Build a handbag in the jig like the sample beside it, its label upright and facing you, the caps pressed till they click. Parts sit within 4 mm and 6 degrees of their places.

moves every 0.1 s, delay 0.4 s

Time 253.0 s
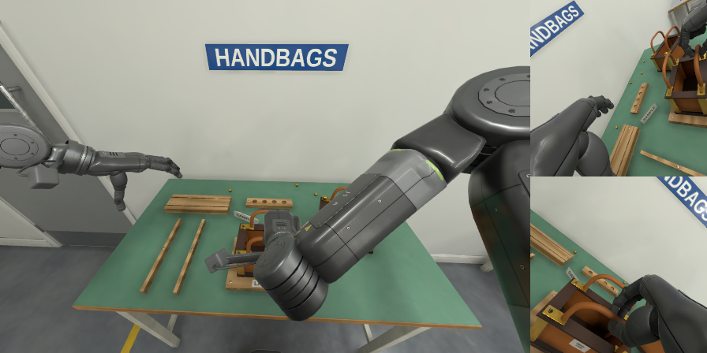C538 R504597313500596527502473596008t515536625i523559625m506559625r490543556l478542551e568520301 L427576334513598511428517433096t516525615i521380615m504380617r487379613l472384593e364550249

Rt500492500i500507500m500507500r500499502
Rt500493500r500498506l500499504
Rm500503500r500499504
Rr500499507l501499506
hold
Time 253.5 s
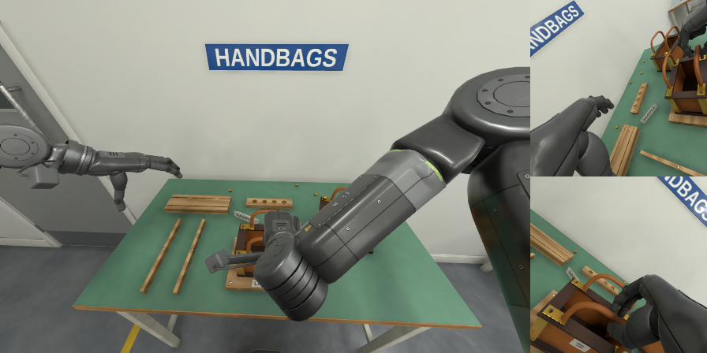C537 R504597313500596527502473596016t515532625i523563625m506562625r490543556l478541551e568520301 L427576334513598512428517433096t516525615i521380615m504380617r487379613l472384593e364550249

Rr500499503l501499504
Rr500500501
Rr500500501
hold
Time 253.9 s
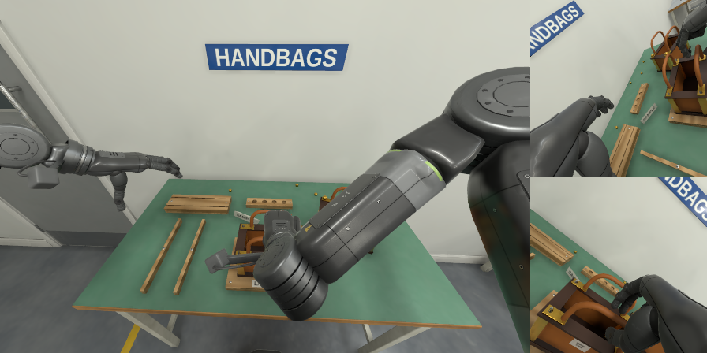C537 R504597313500596527502473596027t515526625i523568625m506568625r490541562l478540556e568520301 L427576334513598512428517433096t516525615i521380615m504380617r487379613l472384593e364550249

hold
R501490500
R501480500
R501470500
R501468499
R501470499
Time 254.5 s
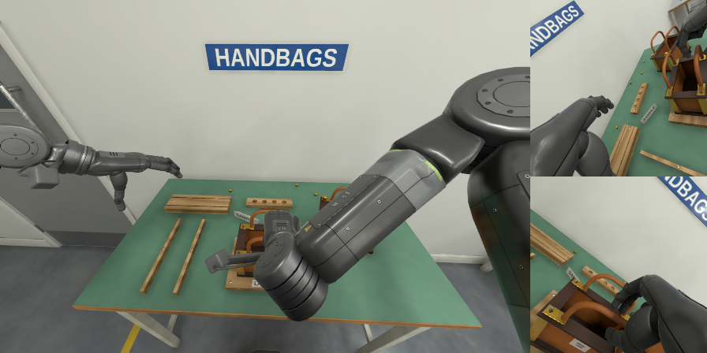C538 R504597313500596527502473596028t515526625i523568625m506568625r490540566l479539560e568519301 L427576334513598511428517433096t516525615i521380615m504380617r487379613l472384593e364550249

R501477499
R501487500
hold
hold
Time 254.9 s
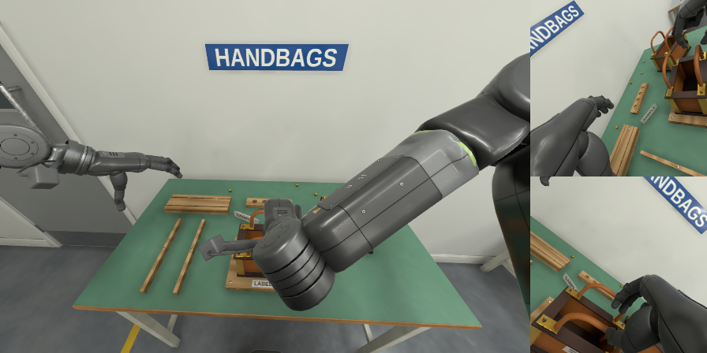C537 R504585313500596527502473596028t515526625i523568625m506568625r490540566l479539560e572513297 L427576334513598512428517433096t516525615i521380615m504380617r487379613l472384593e364550249

hold
B500500501
B503498507
B507495520
B513492536
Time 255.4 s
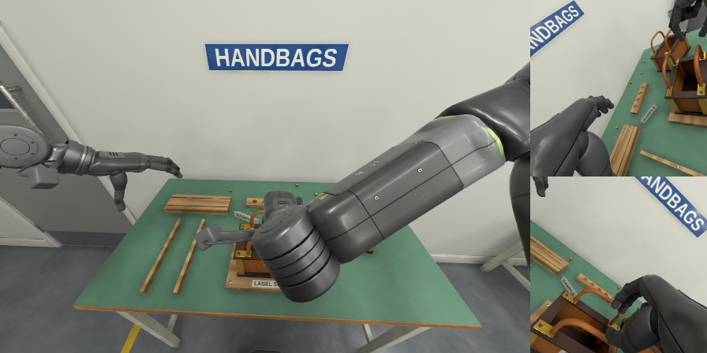C537 R504582313500596527502473596028t515526625i523568625m506568625r490540566l479539560e574512296 L427576334513598511428517433096t516525615i521380615m504380617r487379613l472384593e364550249

B518489550
B522487562
B525485570
B527484575
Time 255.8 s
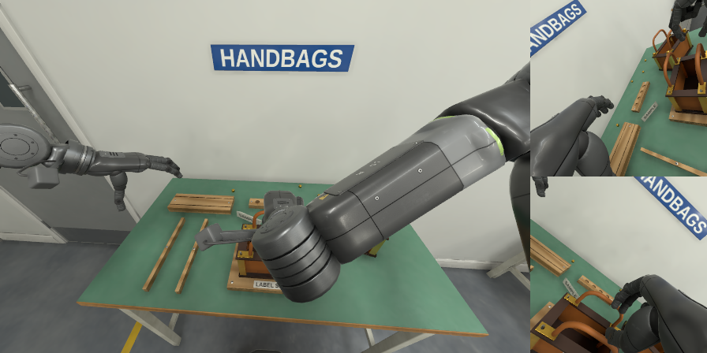C537 R504582313500596527502473596028t515526625i523568625m506568625r490540566l479539560e574512297 L427576334513598512428518433096t516525615i521380615m504380617r487379613l472384593e365550250

R500499500 B528484577
B527484577
B525485571
B522486563
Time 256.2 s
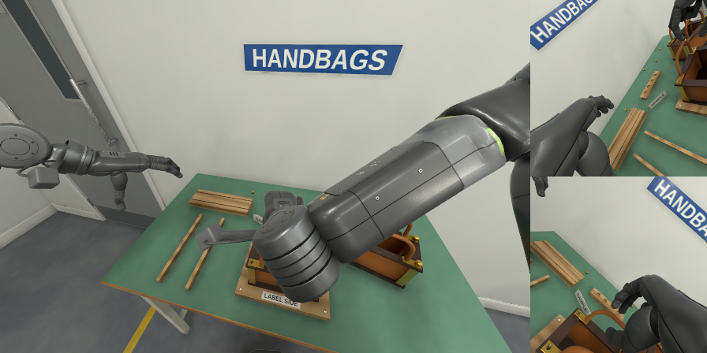C537 R504582313500596527502473596028t515526625i523568625m506568625r490540566l479539560e574512296 L427576334513598512428518433096t516525615i521380615m504380617r487379613l472384593e364550249

B519489553
B514492540
B509495526
hold
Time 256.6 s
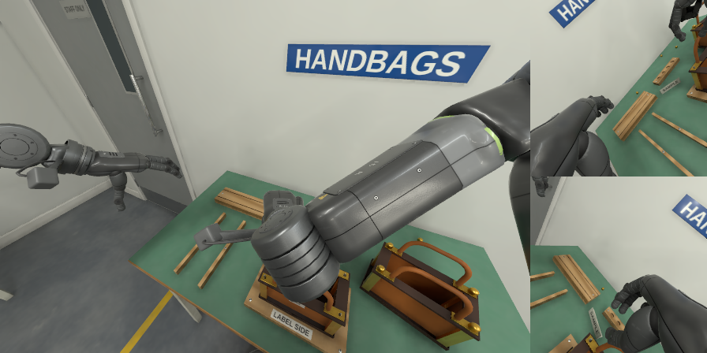C538 R503582313500596527502473596028t515526625i523568625m506568625r490540566l479539560e574512293 L427576334513598511428517433096t516525615i521380615m504380617r487379613l472384593e364550250

hold
hold
hold
hold
